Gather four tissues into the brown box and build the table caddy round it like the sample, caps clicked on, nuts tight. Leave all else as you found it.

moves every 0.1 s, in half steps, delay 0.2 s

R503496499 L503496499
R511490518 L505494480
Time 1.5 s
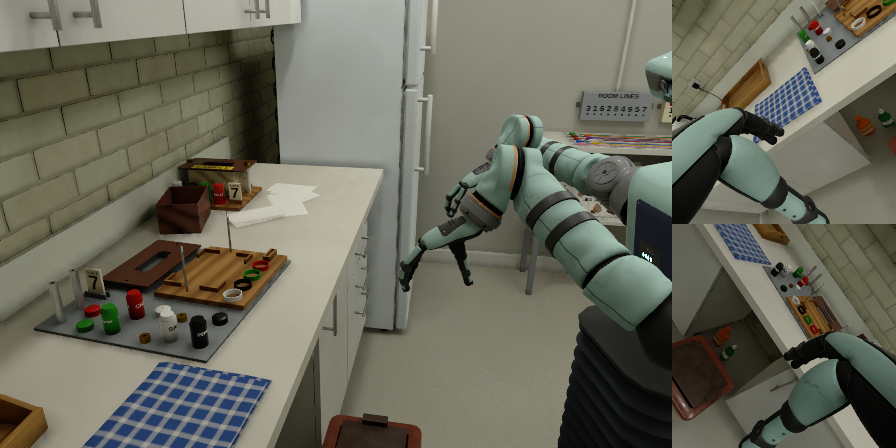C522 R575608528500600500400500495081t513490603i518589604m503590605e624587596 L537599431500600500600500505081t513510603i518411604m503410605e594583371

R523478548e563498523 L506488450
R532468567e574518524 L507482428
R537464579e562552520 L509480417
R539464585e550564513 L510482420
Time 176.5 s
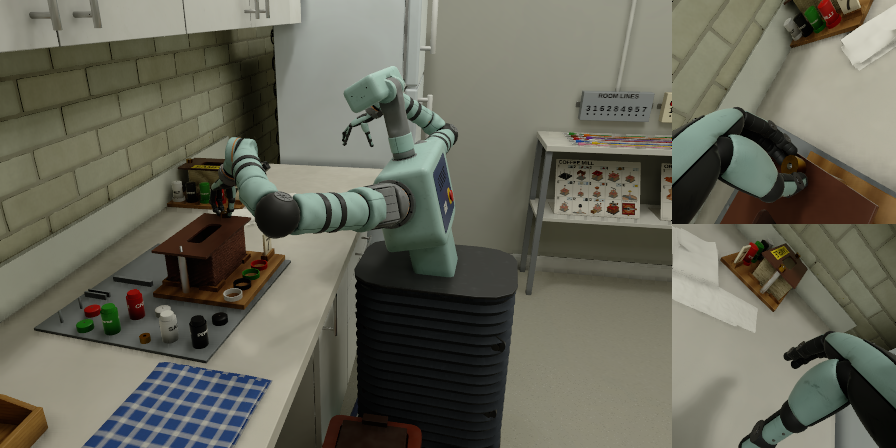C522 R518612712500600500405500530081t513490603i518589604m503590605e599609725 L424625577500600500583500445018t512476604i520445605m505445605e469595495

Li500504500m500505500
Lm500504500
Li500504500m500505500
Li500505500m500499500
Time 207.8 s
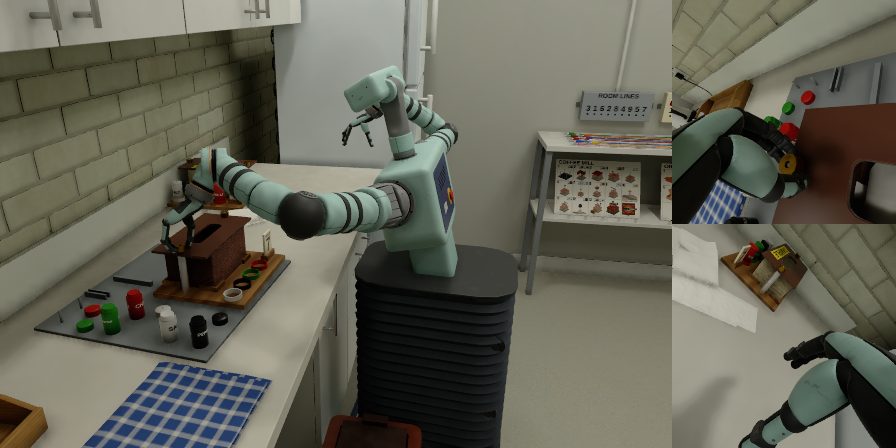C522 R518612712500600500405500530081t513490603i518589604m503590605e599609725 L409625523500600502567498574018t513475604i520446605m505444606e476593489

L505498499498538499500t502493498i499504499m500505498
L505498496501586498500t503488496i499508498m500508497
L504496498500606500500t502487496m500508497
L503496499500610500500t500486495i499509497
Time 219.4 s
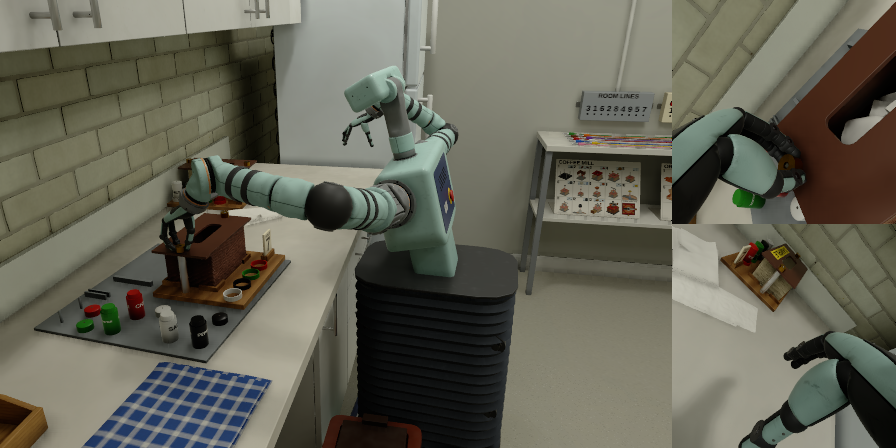C522 R518612712500600500405500530081t513490603i518589604m503590605e599609725 L409625523501600499590499457013t513472604i521449606m505445605e495586480

L498494499503566502500t500495499i500502500m501501500
L500494500502520501500t499500500i500499500m501498500
L500494500500462500500t498500500i500499500m500497500
L502496501499414502500t498501500i500498500m500497500
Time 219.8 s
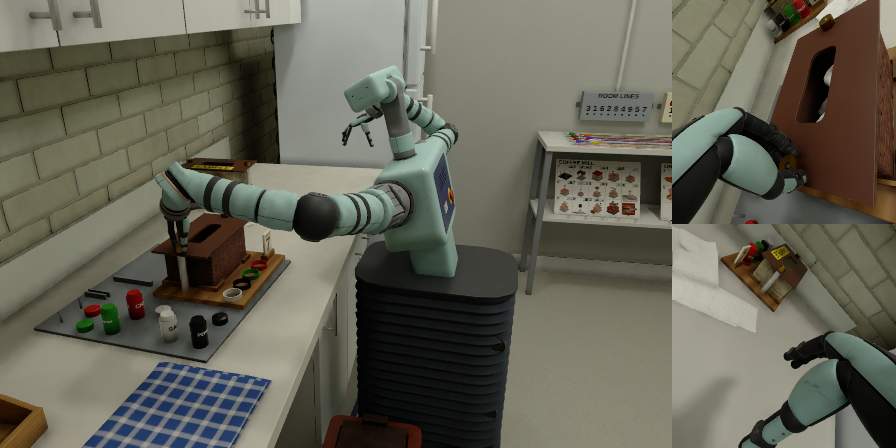C522 R517612712500600500405500530081t513490603i518589604m503590605e599609725 L409625523500600500551500414014t515474605i521448606m505446605e488592482

L503496502499396502500t499501499i500498499m500497500
L502496501500392500500t500503499i500496499m500496500
L500498500500392500500m500498500
L500498500500392500500t500501500i500497500m500502500
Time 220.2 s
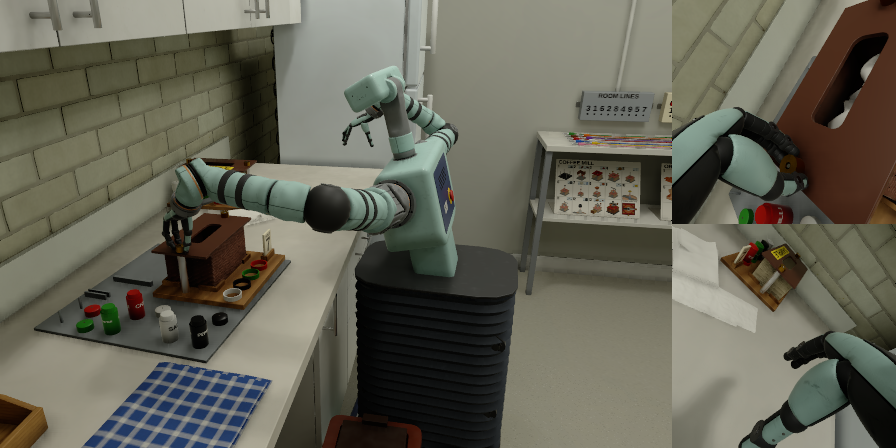C522 R518612712500600500405500530081t513490603i518589604m503590605e599609725 L409625523501600499592499460019t513476605i521446605m505442605e495586480

L500496500501390503500i499499500m500504500
L501496498499388502500t499498500i499502500m500501500e422544531
L501498498498390499500t499496500i499504500m500504500
L502496501497398501500
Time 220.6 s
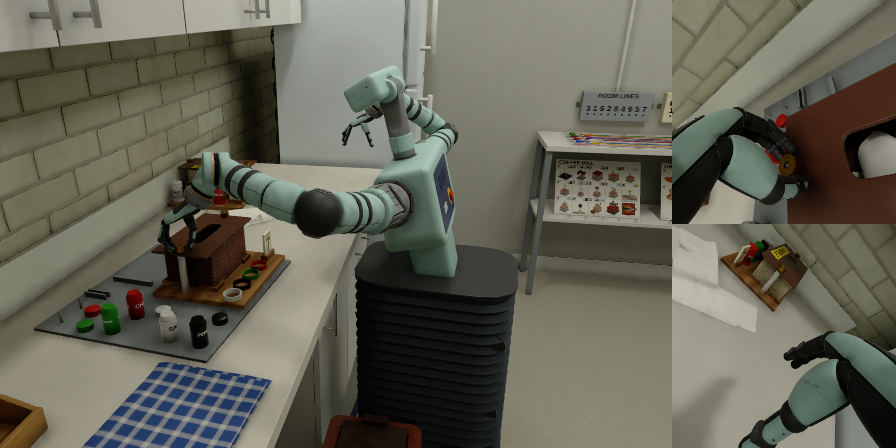C522 R518612712500600500405500530081t513490603i518589604m503590605e599609725 L409625523501600501591499541022t513478604i520443605m505443605e484593484

L500494500497436501500t500496500i500499500
L502494501497482501500t501500500i500501500m500499500
L505498499498538499500t502493498i500503499m500503499e519500483
L504498498499586497500t502487495i499507498m499507497
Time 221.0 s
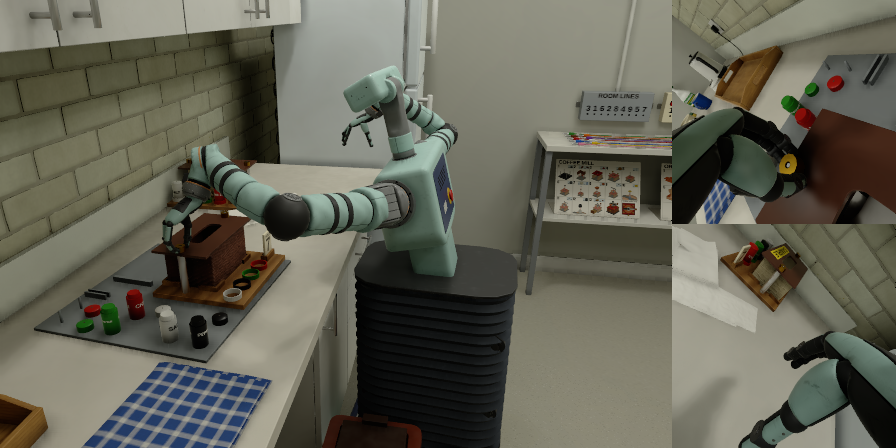C522 R517612712500600500405500530081t513490603i518589604m503590605e599609725 L408625523500600501552499585018t512475605i520445605m506445605e474594490

L504498498501606498500t501482494i499510497m499509497
L503498499500610500500t500484494
L502496501500612500500
L500496500502610501500
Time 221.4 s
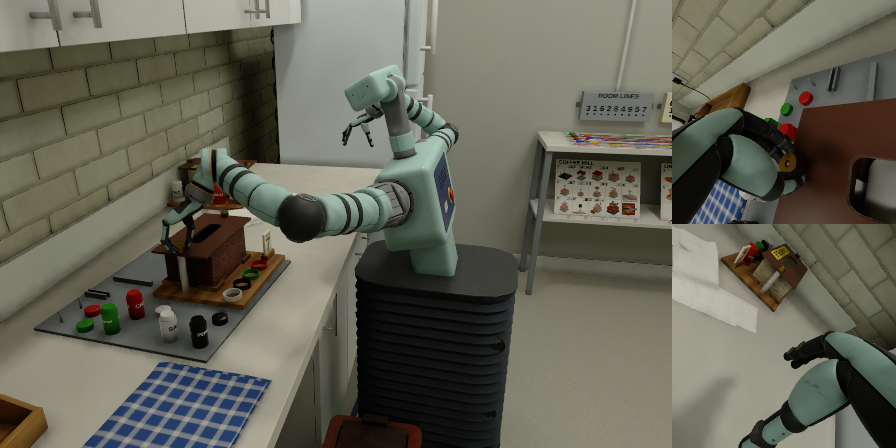C522 R518612712500600500405500530081t513490603i518589604m503590605e599608725 L409625523501600500592499538013t514472603i520446605m504446605e488590482

L498494499503610502500t500486495m501508497
L498494499502608501500t501485495i498507498
L500494500502608501500
L500494500502602501500
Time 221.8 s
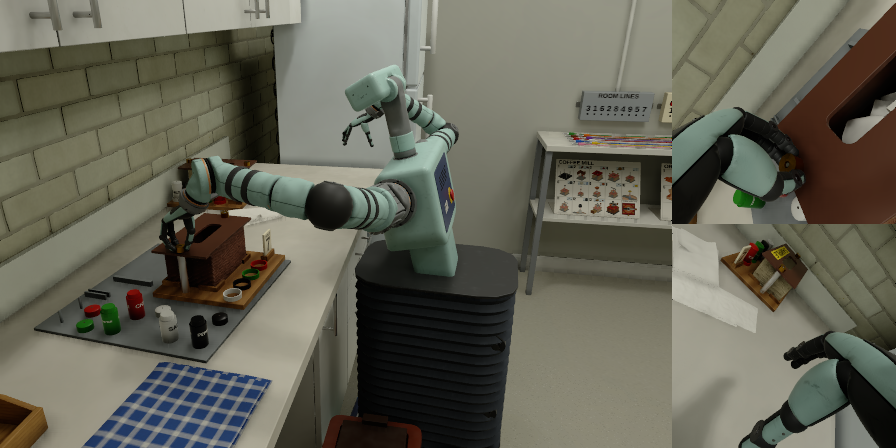C522 R518612712500600500405500530081t513490603i518589604m503590605e599608725 L409625523501600499590499457013t513473604i520448605m505446605e494586480

L499494502502564501500
L501494503502524501500
Lt498483494m500505498
hold
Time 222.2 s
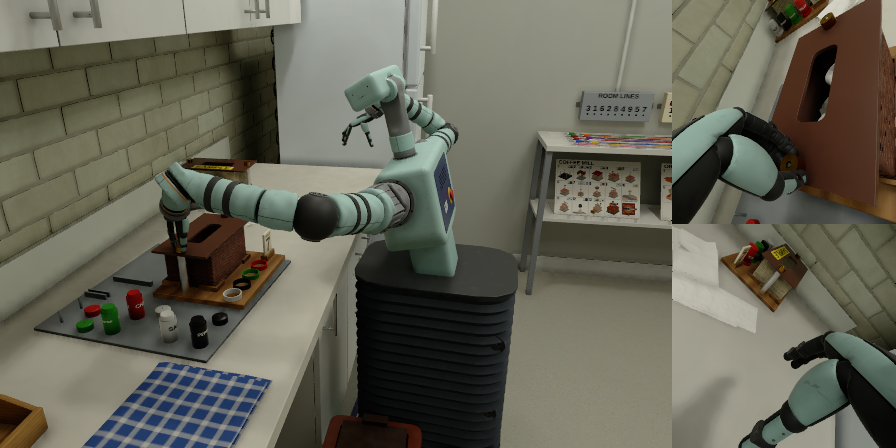C522 R517612712500600500405500530081t513490603i518589604m503590605e599608725 L409625522500600500551500414014t515474604i520448605m505447605e488592482

Lt498487495i499505498m500504498
L502496504498502499500t500496499i500502500m500502500
L501496503498498499500t501501500i500499500m500499500
L502496501500458500500t501501500
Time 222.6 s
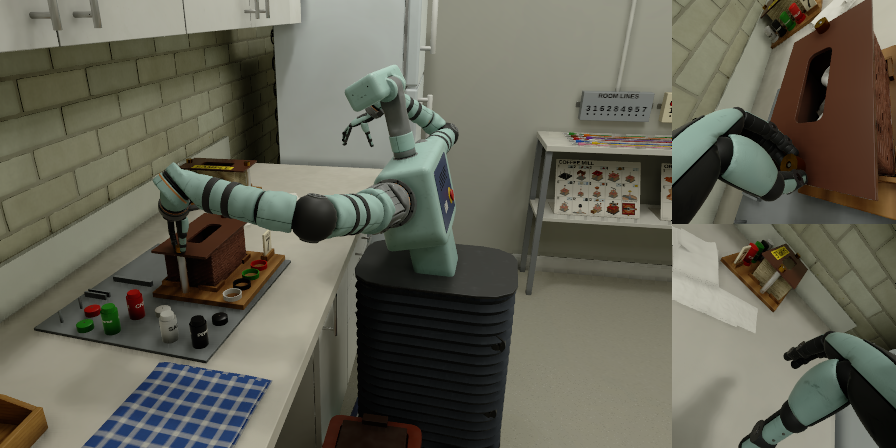C522 R518612712500600500405500530081t513490603i518589604m503590605e599608725 L409625522500600500550500414014t514474604i520447605m505447605e487592482

L503496502500414500500t500501500i500498500m500498500
L506496501500396500500t500501500i500498500m500497500
L503496502500392500500i500498500
L502498504500392500500
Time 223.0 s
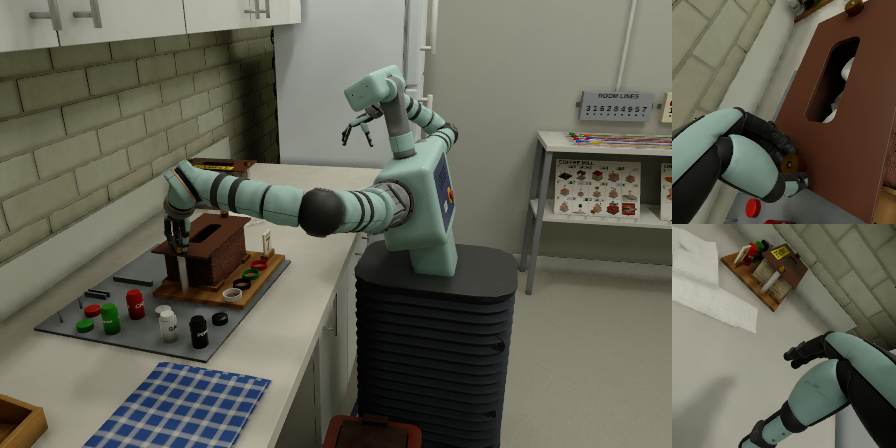C522 R518612712500600500405500530081t513490603i518589604m503590605e599608725 L409625523501600499582499442019t515477604i520446605m505446605e495586480

L500498500500392500500t500499500i500501500m500502500
L499496497501390503500m500503499
L501496498499388502500t498498500i500502500m500499500e421544533
L503498499500390500500t498496500i500504500
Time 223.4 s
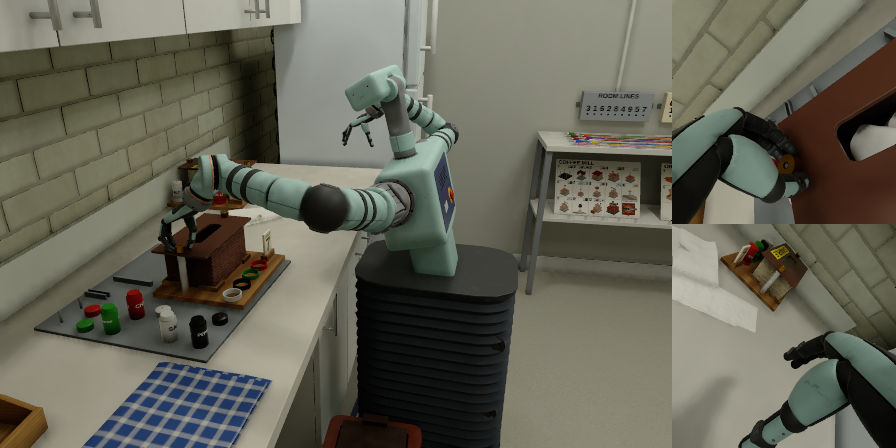C522 R518612712500600500405500530081t513490603i518589604m503590605e599608725 L409625523501600500598499521020t515477604i520445605m505444605e488591482

L502496501497398501500t498496500i500499500
L502494501496436500500t499500500i499501500
L500494500497482498500t501494498i499504499m500504499
L504498498499538497500t501487496i499507498m500507498
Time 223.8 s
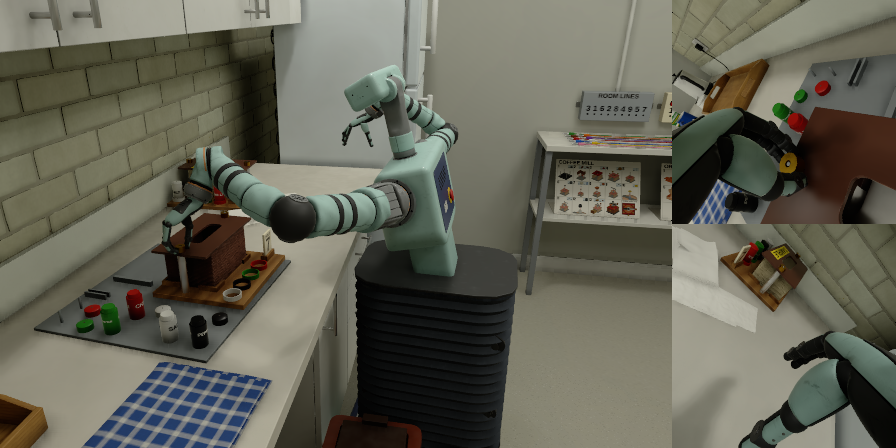C522 R518612712500600500405500530081t513490603i518589604m503590605e599608725 L409625523499600501555499583018t512475605i521445605m505442605e474594490

L505500496501586498500t501491497i499505499m500505499e555496458
L505498496502606501500t500490497i499506498m500504499
L504496498502610501500t500489496i499507498m500504498
L501498498500612500500t500487496i499508498m500505498
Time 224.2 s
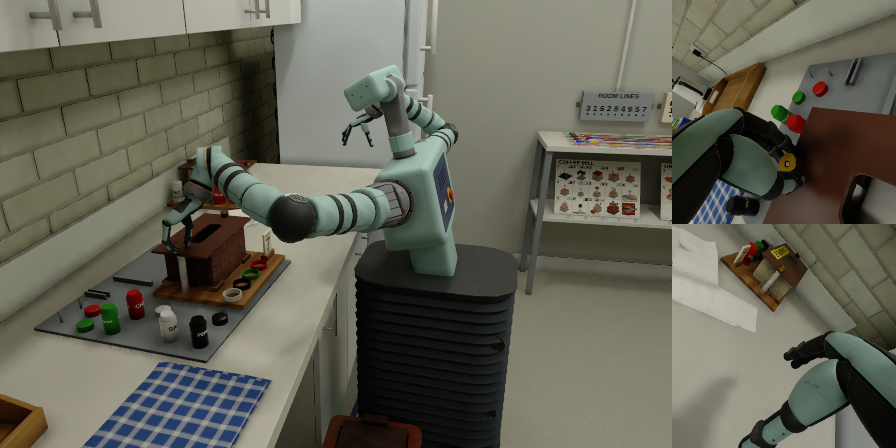C522 R518612712500600500405500530081t513490603i518589604m503590605e599608725 L409625523501600501582499557015t514473604i520446605m505445605e484592483

L501496498500612500500t500486495i499509497m500507497
L501496498502610501500t500485494
L499496497503608502500t501484494i498509497m500508497
L498494499503608502500
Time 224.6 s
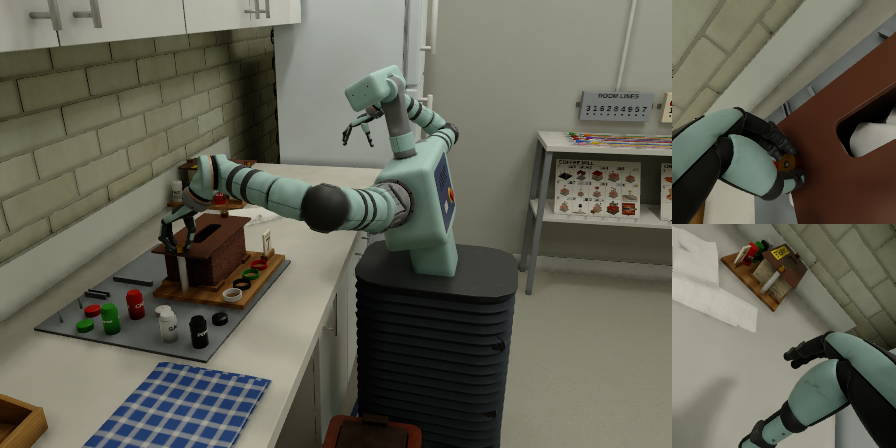C522 R518612712500600500405500530081t513490603i518589604m503590605e599608725 L409625523502600499597498476014t513472604i520447605m505445604e495585480

L498494499502602501500t501487496i499506498m500505498
L499496502502566501500t500495499i500502500m500501500
L499496502502520501500t499500500i501499500m500499500
L502496501500462500500t498500499i500498500m500498500
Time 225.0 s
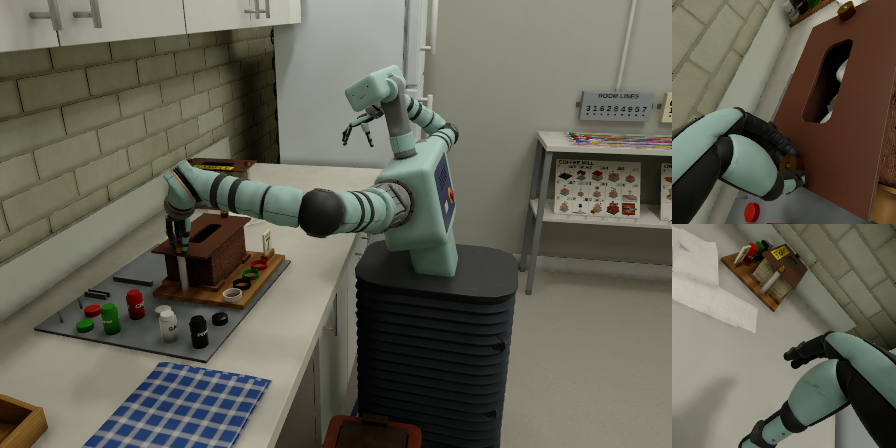C522 R518612712500600500405500530081t513490603i518589604m503590605e599608725 L409625522500600500554500416014t514473604i520448605m506446604e488592482

L503496502499414497500t498501499i500498500m500497500
L503496502501394498500i500498500m500497500
L503496502502392501500
L502498501500392500500m499500500
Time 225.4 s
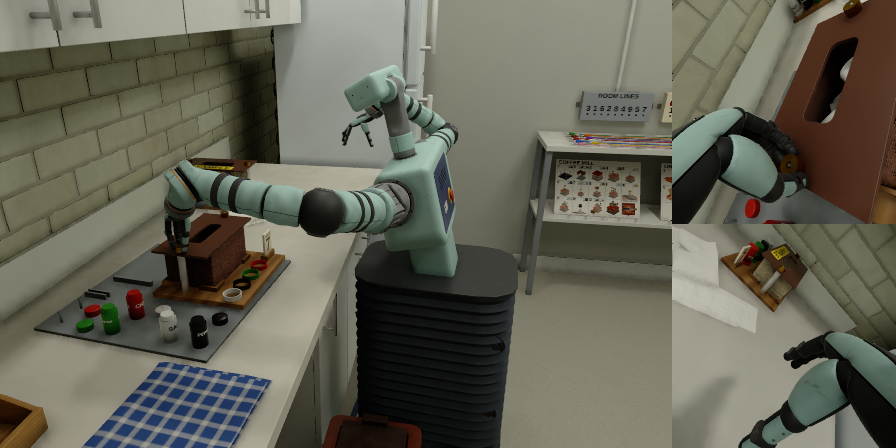C522 R518612712500600500405500530081t513490603i518589604m503590605e599608725 L409625523501600499582499442019t513476604i520445605m506444604e495586480

L500498500500392500500t500502501i499499500m500501501
L498496499499390502500t500499500i499501500m500500501
L499496497499390502500t501493499i499503500m500502500e422546531
L503498499497390501500t502487496i499507498m500505498
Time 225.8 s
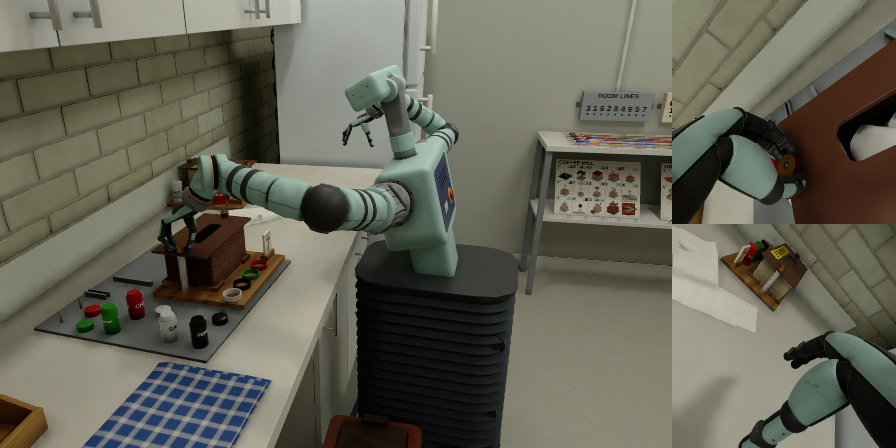C522 R518612712500600500405500530081t513490603i518589604m503590605e599608725 L409625523501600501598498521021t512477604i520444605m505442605e488591482

L503496499496398500500t502482494i499509497m500507497
L500494500496436500500t502485495
L501494498497480501500i499509498m499506498
L504496498500538500500t503485495e523498481
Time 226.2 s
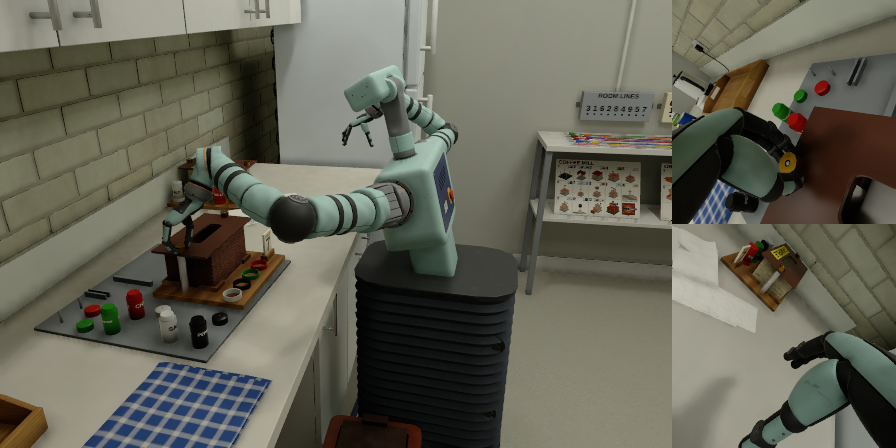C522 R517612712500600500405500530081t513490603i518589604m503590605e599608725 L409625523500600501556499583014t512472603i520447605m506445604e474595490

L504496498501586498500m500507498
L504496498501606498500t502484495
L501496498500610500500i498510497
L500496500500612500500
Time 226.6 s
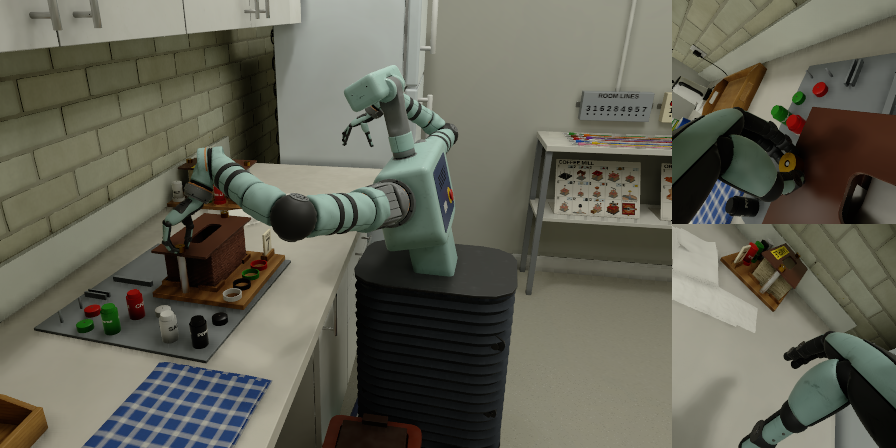C522 R518612712500600500405500530081t513490603i518589604m503590605e599608725 L409625523501600501582499557014t513472603i520446605m505445604e484592483

L502496501502610501500
L500494500503610502500
L499494497502608501500
L500494500501608503500
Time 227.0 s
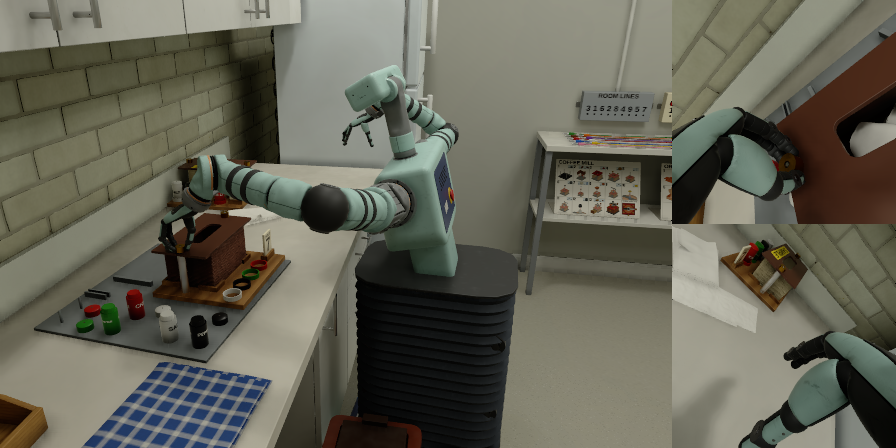C522 R518612712500600500405500530081t513490603i518589604m503590605e599608725 L409625523501600499597498476014t512472604i520447605m506445605e495585480

L499494502502602501500
L499494502502564501500
L501494503502524501500
hold
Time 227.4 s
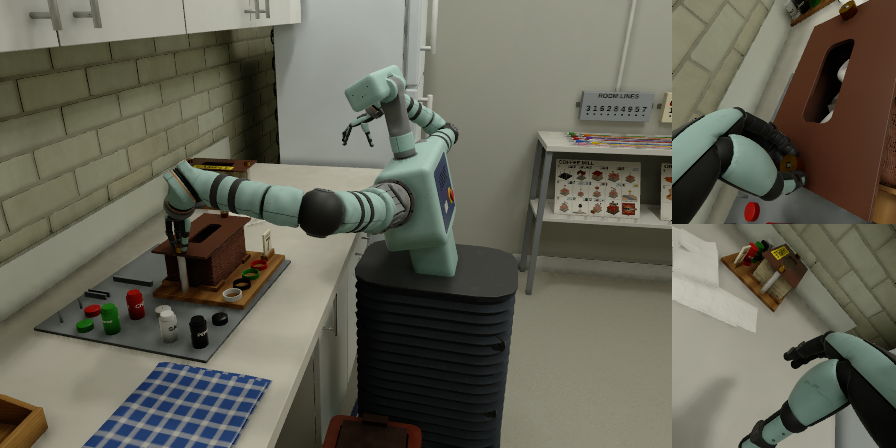C522 R518612711500600500405500530081t513490603i518589604m503590605e599608725 L409625522500600500555500416014t514474604i520448605m506447604e488592482

hold
L502496501498502499500t500486495i499506498m500503499
L501496503498498499500t500495499i500502500m500501500
L501494503498458499500t500501500i500499500m500499500
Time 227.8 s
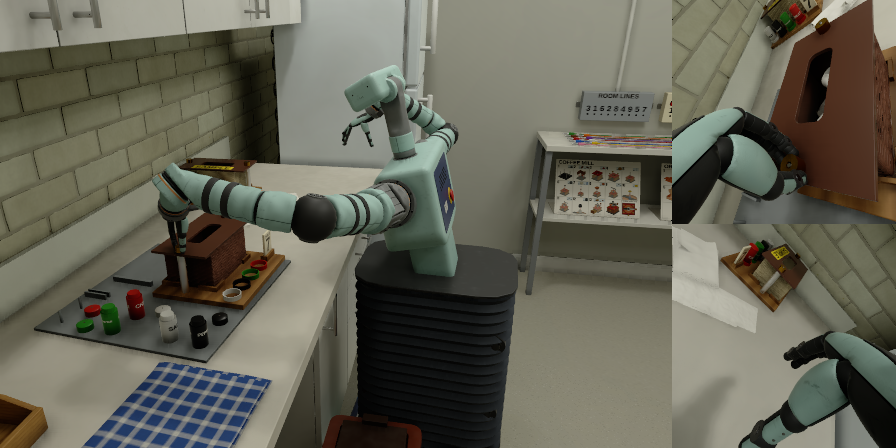C522 R518612711500600500405500530081t513490603i518589604m503590605e599608725 L409625522500600501550501414014t514474604i520448605m506447604e487592482

L502496501498414499500t500501500
L503496502499394502500t500501500i500498500m500498500
L503496502499392502500t501501500i500497500m500497500
L503498502500394500500t501502500
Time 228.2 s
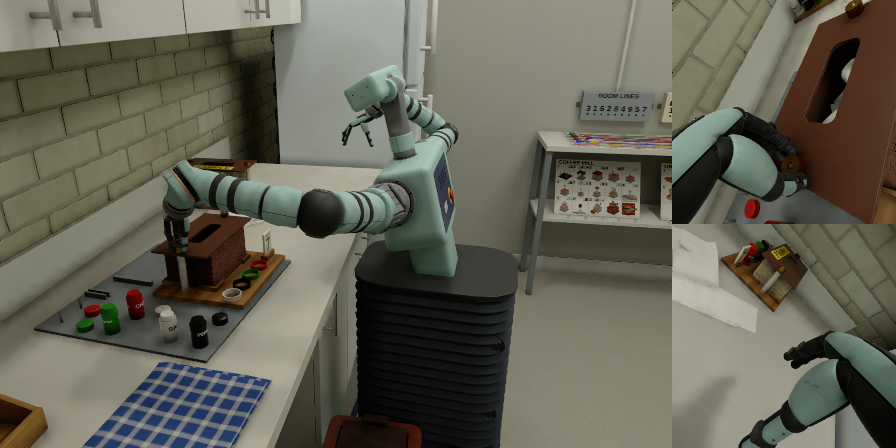C522 R518612712500600500405500530081t513490603i518589604m503590605e599608725 L408625523501600500582499442018t513476605i520446605m506445604e494586480

L500498500500392500500t501500500i500499500m500500499
L499496497499390502500m500501500
L501496498499388502500t499496500i500503500m500501501e425544530
L503498499500388500500t499494500i500505500m500503501
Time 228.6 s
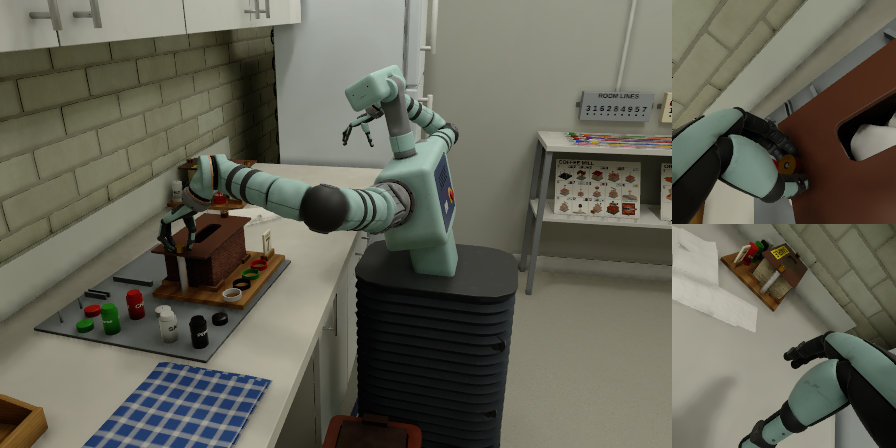C522 R518612712500600500405500530081t513490603i518589604m503590605e599608725 L409625523502600501598498521021t514477605i520444605m506443604e488591482

L502496501497398501500i500505500m500504501
L499494502496436500500t499499500i500501500m500502500
L502496501496482500500t501492498i499504499m499503499
L505498499499538497500t503485495i499506498m499507497e519500483
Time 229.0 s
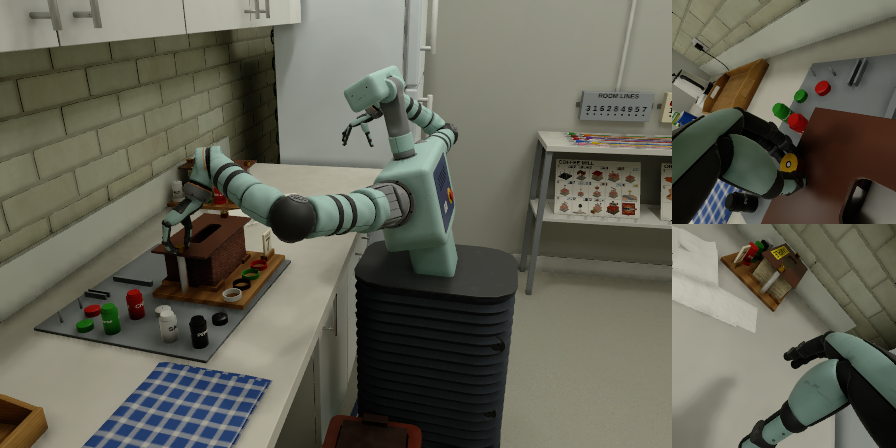C522 R517612712500600500405500530081t513490603i518589604m503590605e599609725 L408625523500600501555499583016t512475605i521447606m506445606e474594491

L504498498501586498500
L504496498500606500500t501486495i499507498m500507497
L504496498500612500500t500485494i498508497
L501496498500612500500t499484494i498509497m500508497
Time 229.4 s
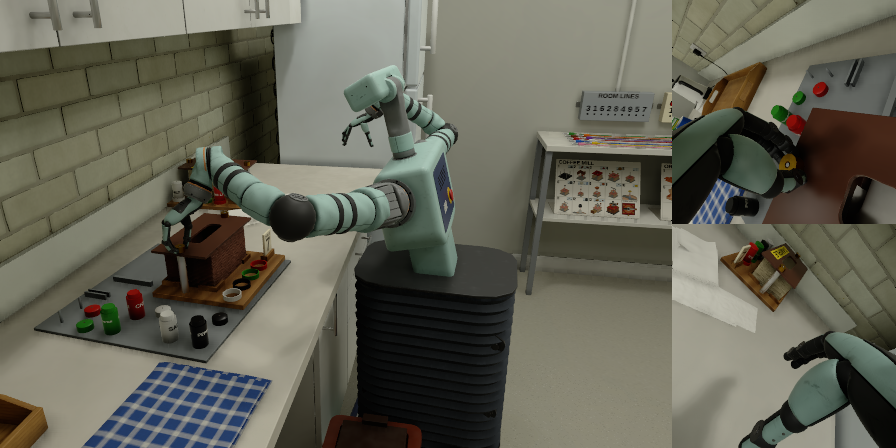C522 R518612712500600500405500530081t513490603i518589604m503590605e599608725 L409625523501600501582499557013t515472605i521447606m505445605e484592484

L501496498502610501500t499483493m500509496
L501496498502610501500
L499494497502608501500
L498494499502608501500
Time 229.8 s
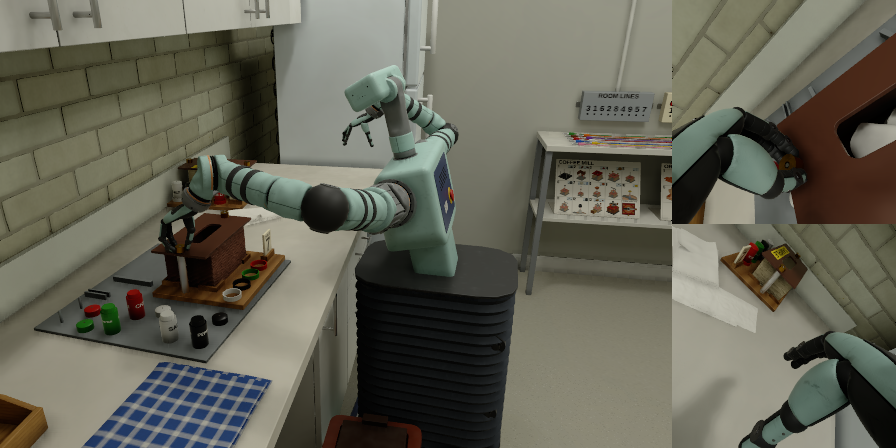C522 R518612712500600500405500530081t513490603i518589604m503590605e599608725 L409625523501600499597499476013t514472604i520448605m505446605e495585480

L498494499502602501500t499486496i499506498m500506498
L500494500503568499500t499495499i500502500m500502500
L499494502503520499500t499500500i500499500m500499500
L502494501500462500500t499500500i500499500m500498500
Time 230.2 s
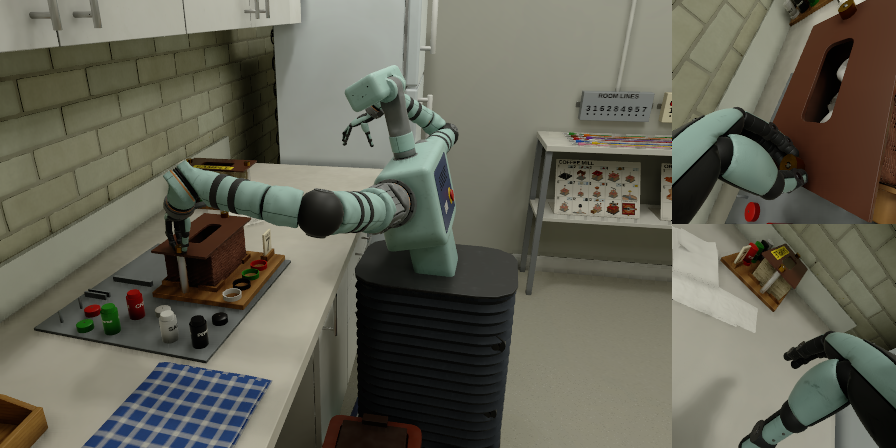C522 R518612712500600500405500530081t513490603i518589604m503590605e599608725 L409625523500600500554500416014t515473605i520448605m505447605e487592482

L503496499500414500500t499500499i500498500m500497500
L504496500500394500500t499501499i500497500m500497500
L503496502500392500500t500502499i499497500m500497500
L501498503500392500500m500499500
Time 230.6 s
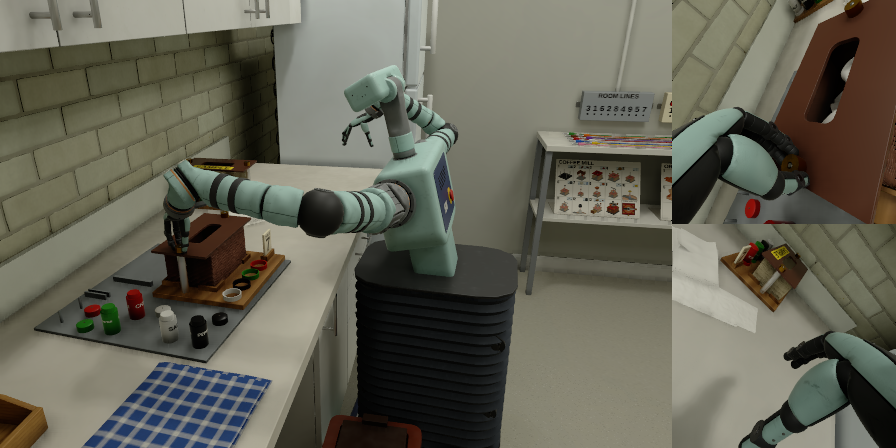C522 R518612712500600500405500530081t513490603i518589604m503590605e599608725 L409625522501600500582499443019t514476605i521446606m505444605e495586480

L500498500500392500500t499501500i500499500m500501500
L499496497499390502500
L499496497499390502500t498499501i500504500m500502500e421544533
L501498498499390502500t499496500i500506500m500505500
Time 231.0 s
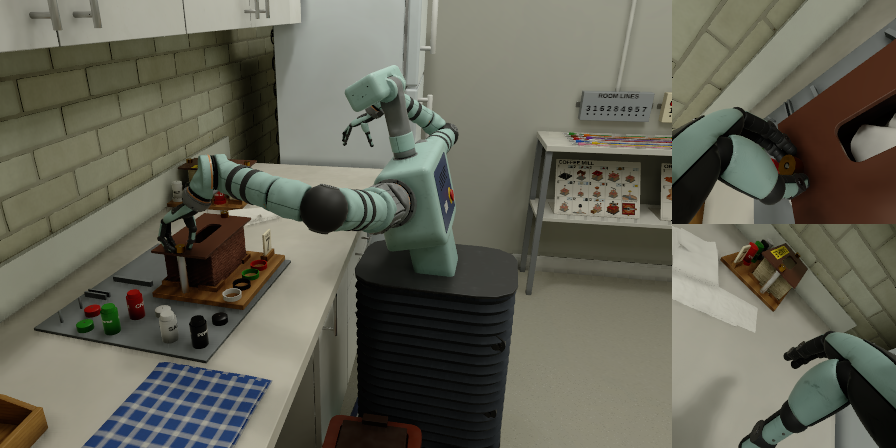C522 R518612712500600500405500530081t513490603i518589604m503590605e599608725 L409625523502600501598498521022t514477604i520443606m505443605e488591482

L502496501497398501500i500506500
L501494503496436500500t500495500i500501500m500505500
L502496501497482498500t500497499i499504499m500502499
L505498499501538498500t502490497i499506498m500505497e523500481
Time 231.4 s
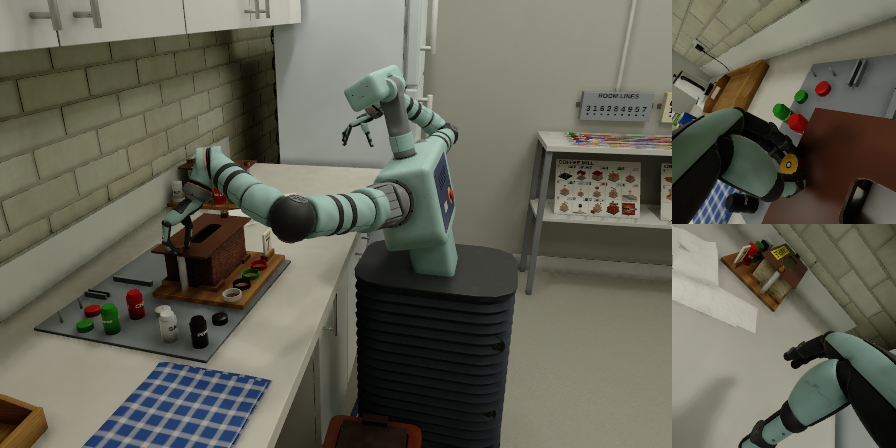C522 R517612712500600500405500530081t513490603i518589604m503590605e599608725 L408625523500600501556500583016t512475604i521447606m505446606e474594491

L505498499501586498500t503484495i498510497m500509496
L504496498500606500500t502484494i498511496m500509496
L503496499500610500500t501484494m500509496
L502496501500612500500
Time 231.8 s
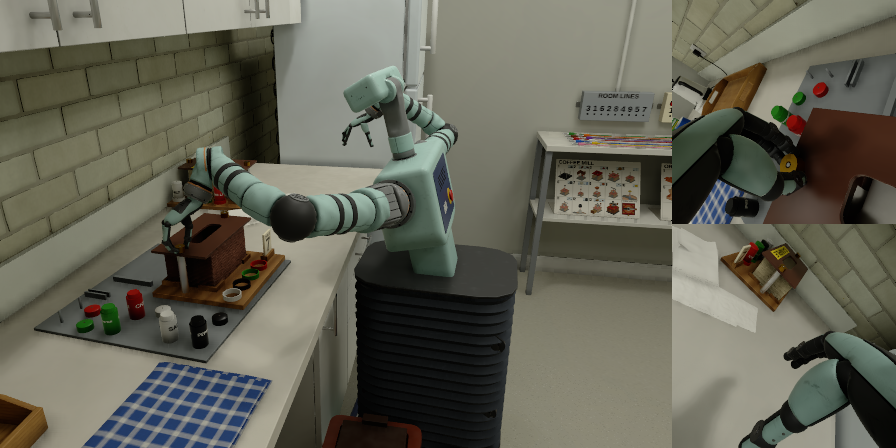C522 R518612712500600500405500530081t513490603i518589604m503590605e599609725 L409625523501600501582499557014t514473604i520448606m505446605e484592484

L502496501500612500500t500484494
L503496499502610501500
L501494498502608501500
L500494500502608501500
